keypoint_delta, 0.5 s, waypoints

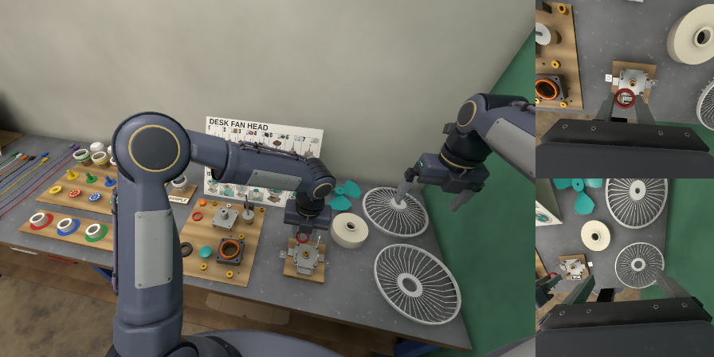R 370 427 347, 0 100 0, 98 0 -20, 110. L 97 575 346, -1 100 -1, 98 1 -19, 36. Base. Camera 711, 0 71 70, 100 0 0

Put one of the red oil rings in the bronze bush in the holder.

R500500500 L520564494492499503512500500 B500500500
